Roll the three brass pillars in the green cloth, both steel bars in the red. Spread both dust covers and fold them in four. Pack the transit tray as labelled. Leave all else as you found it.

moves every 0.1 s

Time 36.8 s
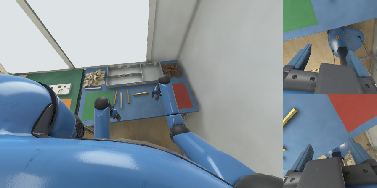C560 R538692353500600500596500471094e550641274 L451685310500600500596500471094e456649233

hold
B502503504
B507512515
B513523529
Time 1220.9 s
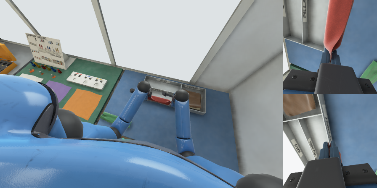C560 R562684338508596528472529409007e557651245 L511684353508596528472529409007e463651273

R501525500e500521498 L500525500e499521499
R500524499e500521498 L499524500e499521499
R500520499e500521499 L499520499e499521499
R500518499e500521500 L499518499e500521500
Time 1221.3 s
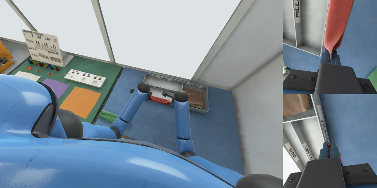C560 R562686338508596528472529409007e557651245 L511686353508596528472529409007e463651273

R500518499e500521500 L500519499e500521500
R500518500e500521500 L500519499e500521500
R501513500e500520502 L499514499e501520501
R501505500e500513502 L499506500e501513501
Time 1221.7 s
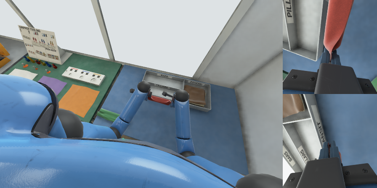C560 R562684338508596528472529409007e557651245 L511684353508596528472529409007e463651273

hold
R500499499
hold
hold
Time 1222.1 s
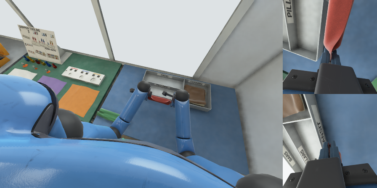C560 R562684338508596528472529409007e557652246 L511684353508596528472529409007e463652274

hold
R501499501 L500499501
R502499503 L501499504
R503499507 L502498508
R504499511501500499500 L503498511
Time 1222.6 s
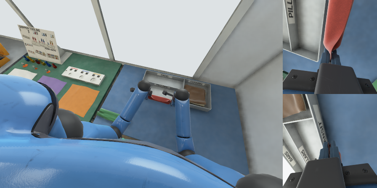C560 R562684340508596528472529409007e557652247 L512684355508596528472529409007e464652275

R505498515 L504498515
R506498518 L505498519501500499500
R507498520501500500500 L506498521
R507497521 L506498521501500500500
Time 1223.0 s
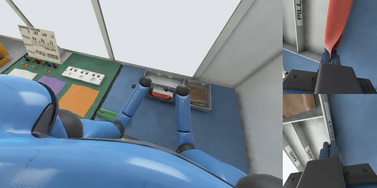C560 R565683348509595529472530409007e558650254 L514684363509595528472530409007e467650281

R506497521 L506497521
R507497521501500499500 L506497522501499500500
R507498521 L506497522
R507498521501500500500 L505497521502500499500
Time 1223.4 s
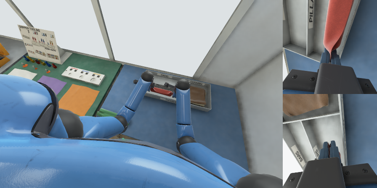C560 R567683357509595529472531409007e559647262 L517683372509595529473530409007e472647289

R507497521 L506497521
R507497520501500500500 L506498521
R506497520502500499500 L506497521501500500500
R506498520 L505497520
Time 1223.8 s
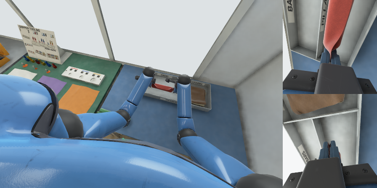C560 R570682366510595531473532409007e560643270 L520683381510595530472532409007e475644296

R507498519 L505498520
R507498519 L505499520
R506499519501500500500 L505499519501500500500
R506499519 L506498519
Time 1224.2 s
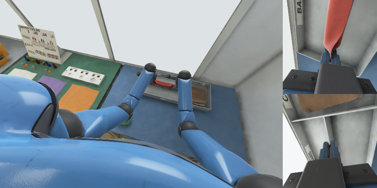C560 R573683375510594531473533410007e561639278 L522683390509595531472532409007e478639303

R506499518 L506498519
R506498518 L505499519
R506498519 L505499519501500499500
R506499519501500500500 L505499519
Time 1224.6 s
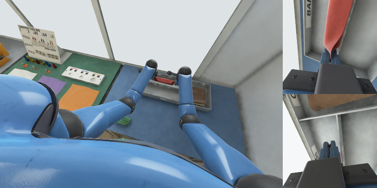C560 R575683384510594531473533410007e562633286 L525683399510594531472533410007e481633310

R506500517 L505499518
R506500516501500499500 L504499517501500500500
R505500514 L503500514
R503502510501500500500 L502502510
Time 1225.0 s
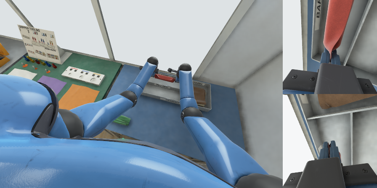C560 R578683391510594532473534410007e564627292 L527684406510594532472533410007e484627316

R502503506 L502504506
R502505503 L501504503
R501504501 L500504501
R500504499 L500503500
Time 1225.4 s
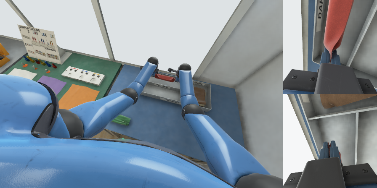C560 R578686393510594533473534410007e564625295 L528686408510594532472533410007e485625319

R500503499 L499502500
L499501499
R500499499
hold
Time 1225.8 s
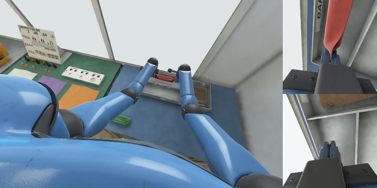C560 R578687393510594533473534410007e564625295 L528687408510594532472533410007e485625319

hold
hold
R500502499 L500502500
R500505499 L500505500
R500508499 L499507500
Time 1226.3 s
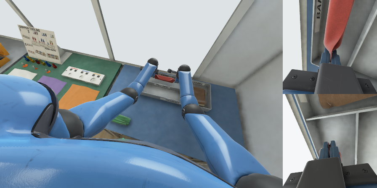C560 R578688393510594533473534410007e564624295 L528689408510594532472534410007e485625319

R500509499 L499509499
R500509499 L500509500
R500509499 L500509500
R501508499 L499508499
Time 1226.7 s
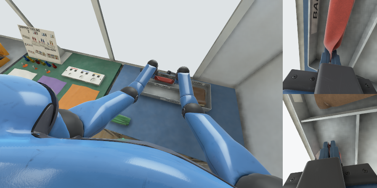C560 R578693393510594533473534410007e564624296 L528693409510594532472533410007e485623320

R501506499 L499507499
R500505499 L500505500
R500505499 L500504500
R500504500 L499503500
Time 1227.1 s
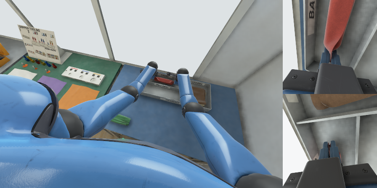C560 R578696393510594533473534410007e564623296 L528696409510594532472534410007e486622321

R500504500 L499504499
R500503499 L500504500
R500504499 L500504499
R501503499 L499502499
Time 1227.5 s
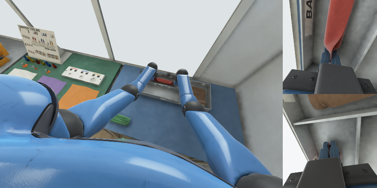C560 R578699393510594533473534410007e565621298 L528699409510594532472534410007e486621322

R501502499 L499502499
R500501499 L500501500
hold
hold
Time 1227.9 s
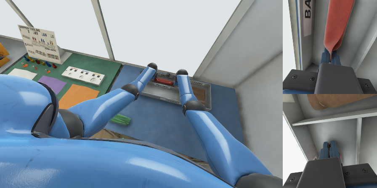C560 R579699394510594533473534410007e565621298 L528699409510594532472534410007e487621322

hold
hold
hold
hold
R500499500500500500506 L500498500501499500507
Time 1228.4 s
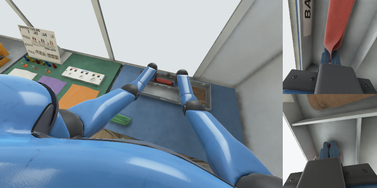C560 R579699394510594533473534410007e565621298 L528699409510594532473534410007e487621322

hold
R501498500500500500514 L500498500500500500515
R501498500 L500498501
R500498501500500500508 L500498501500500500507
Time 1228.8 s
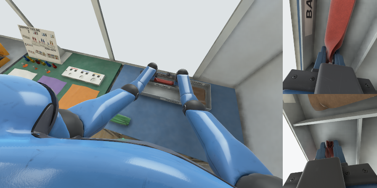C560 R579699394510594533473534410027e565621299 L528699409510594533473534410028e487621322

hold
R499498501500500500507 L500499500500500500508
L500498500
R500498501500500500507 L500497501500500500507
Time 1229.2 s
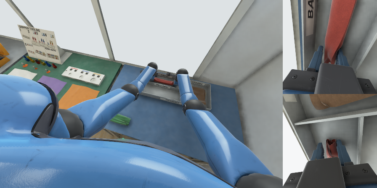C560 R579698394510594533473534410042e565620299 L528698410510594533473534410043e487621322

R501498500 L500498501
R501498501500500500507 L501498501500500500507
hold
R500498501500500500506 L500499501500500500505
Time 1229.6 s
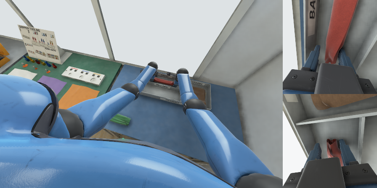C560 R579698395510594533473534410056e565619300 L528698410510594532473534410056e487620323

R500497501 L500499501
L500497500
R500497499 L500497499
R500495498 L500496499
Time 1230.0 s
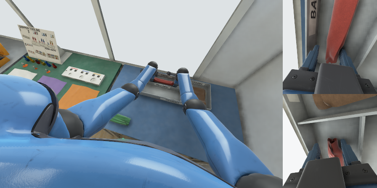C560 R579696395510594533473534410056e565619299 L528697410510594532473534410056e487620323

R500493497 L499493498
R499491497 L498490497
R499490497 L498489496
R499489496 L498490496
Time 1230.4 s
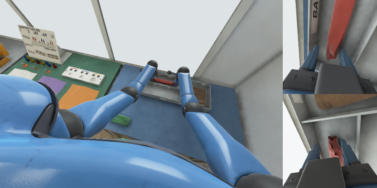C560 R579693394510594533473534410056e565623297 L528693409510594533473534410056e485623320

R499490495 L499490496
R499490496 L499490496
R499490496 L499489497
R499489496500500500504 L498489496500500500504
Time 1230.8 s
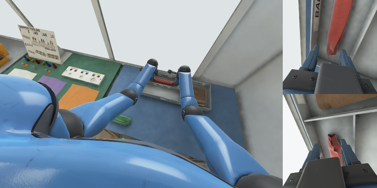C560 R578688392510594533473534410056e564626294 L527688408510594533473534410056e484626318

R499488493 L497489493
R498487489 L495487490499500500500
R496485486499500500500 L493484487
R496484483498500500500 L492484485499500501500
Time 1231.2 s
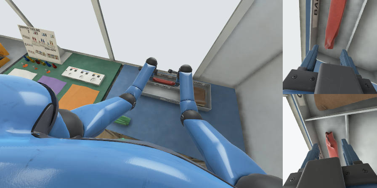C560 R577682387510594532473533410060e564630289 L524682403510594532473533410060e482630314

R496483483 L492484484498500501500
R496485485499500501500 L493485486
R497489487498500501500 L494488489
R499493492 L496492493499500500500
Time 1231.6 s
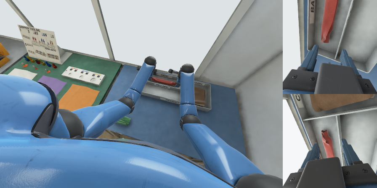C559 R576676381509595530473531409060e563634285 L522676397509595530473532409060e480634310

R500497496
R500499499
hold
hold
hold
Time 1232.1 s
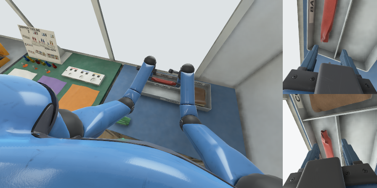C560 R576676380509595530473531409060e563634284 L521676397509595530473531409060e480635310

hold
L501499500
hold
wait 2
B498503500
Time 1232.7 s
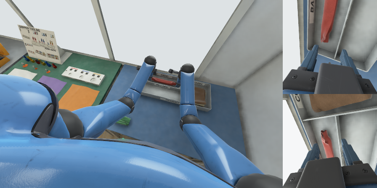C560 R576676380509595530473531409060e563634284 L522676397509595530473531409060e480634310

L500500499 B493510500
B487520500
B481530500
B478536500
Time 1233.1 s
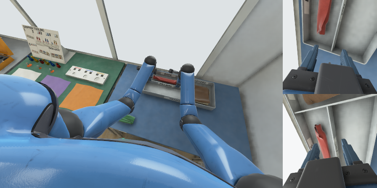C560 R575676380509595530473531409060e564634285 L521676397509595530473531409060e481634310

B477537500
B478534499
B481528499
B487519500
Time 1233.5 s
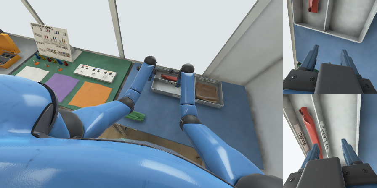C559 R577675380509595530473531409060e566634285 L522676397510595530473531409060e483635310

B494509500
hold
hold
hold
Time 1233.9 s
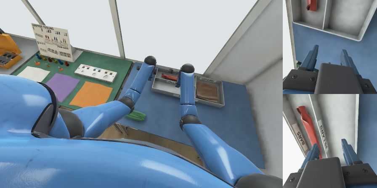C560 R576676380509595530473531409060e562634284 L522676397509595530473531409060e479634309

hold
hold
hold
hold
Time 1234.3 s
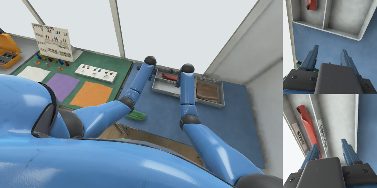C559 R576675380509595530473531409060e563634285 L522676397509595530473531409060e480634310

hold
R498501498 L499500498
R494500495 L495500495
R489500492 L489500491
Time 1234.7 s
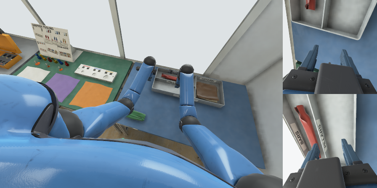C560 R574676379509595530473531409060e562635283 L520676395509595530473531409060e479635308

R485500488500500500508 L484501487500500500508
R480501484499500500500 L480501484499500500500
R476501481499500500512 L477502481499500501512
R474502479499500500500 L475502479499500501500
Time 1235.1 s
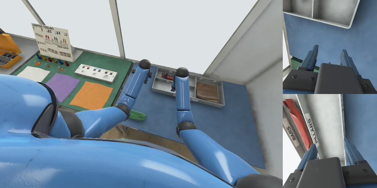C560 R565676371509595529473530409072e559639278 L511677388509595529473530409066e474641302

R473503478499500501504 L474502477499500500517
R472502478499500501500 L474502477499500500500
R472502478499500500505 L474502477499500501504
R473502478499500500500 L474502478
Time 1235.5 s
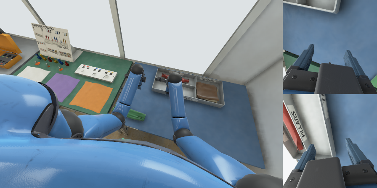C560 R553678362509596528472529408081e555644270 L500677378508596528472529408081e467647293

R473503478499500501504 L474503478499500501505
R473503478499500501500 L474503478
R473503478498500500500 L474503477498500500500
R473503478498500500500 L474503477498500501500
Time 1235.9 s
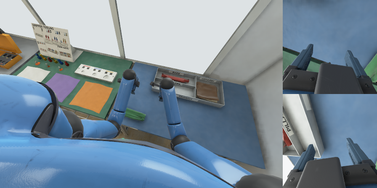C560 R541679352508596526472527408085e551647263 L488679368508596526472527408086e461650283

R473503478498500501500 L474503477498500501500
R473504477498500501500 L474504477498500501500
R473504477498500501505 L475504477498500501504
R473504477498500501500 L476503477498500501500
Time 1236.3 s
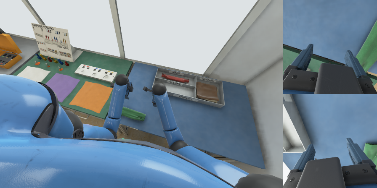C560 R529680342507597524472525407085e549649257 L477680358507597524472525407086e457653272

R473503477498500501509 L475503477498500501508
R474503477498500501500 L475504477498500501500
R474504478498500501500 L475504477498500501500
R474505478497500501500 L476504477497500501500
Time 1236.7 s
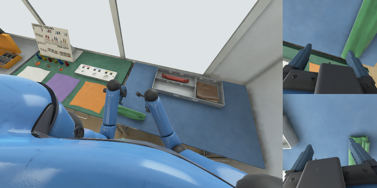C560 R517682332506598521471522407094e547650252 L466682347506598521471521407094e455653262

R475505478497500501500 L477505478497500501500
R478505479496500501500 L479506479496500501500
R481506481495500502500 L482506481495500502500
R485507483494500502500 L486507483495500502500
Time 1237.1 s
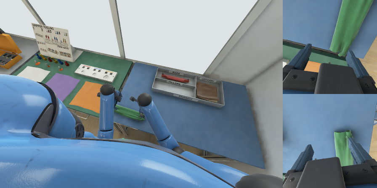C559 R508685323504599514471515406094e545650249 L457685339504599514471515406094e454653255

R489508485494500502500 L489508485494500502500
R492507489494500502500 L492507488494500502500
R494506491495499502500 L494506491495500502500
R496504494496500501500 L497504494496500501500
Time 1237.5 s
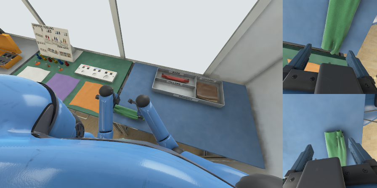C560 R505688318502600507471507405094e545650249 L454688334502600507471507405094e454653253

R498502496 L498502497
R499500499499500501500 L499501499499500501500
hold
hold
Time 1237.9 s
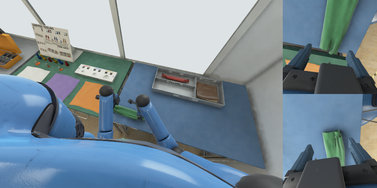C560 R504688318501600505471505404094e544650249 L453688333501600505471505405094e454653254

R500500500
hold
R500502499 L499501500
R500504498499500500500 L498504500499499500500
R501506497497500500500 L496507500497499500500
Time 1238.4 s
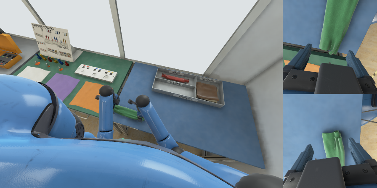C559 R504689317501600504471504404094e545650249 L453689333501600504471504404094e454653254

R501509496497500501496 L495508501497500501496
R500510497498500501500 L496510502497500501500
R500511497498500500500 L497511501
R500511498 L498511500
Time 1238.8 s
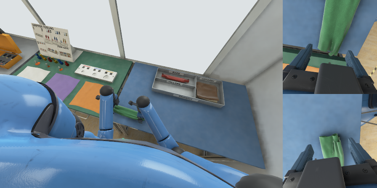C560 R504694316500600500471500404090e545650249 L451694334500600500471500404090e454653256

R500511499 L499510499
R501511500 L500510499
R500510500 L500511500
R500510500 L500511500
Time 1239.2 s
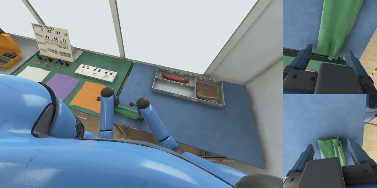C559 R504699316500600500471500404090e545651248 L451699334500600500471500404090e455653255

R500509500 L500509500
R500507500 L500506500
R500504500 L500504500
R500502500 L500502500
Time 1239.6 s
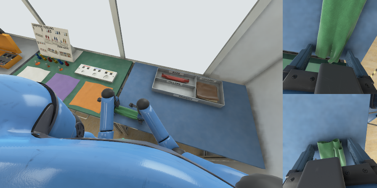C560 R504702316500600500471500404090e546651248 L451702334500600500471500404090e455653254

hold
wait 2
R500499500500500500485 L500500500500500500485
hold
hold
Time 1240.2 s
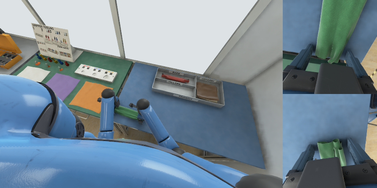C560 R504702316500600500471500404090e546651248 L451702334500600500471500404082e455653254

hold
hold
hold
R500500500500500500485 L500499500500500500485
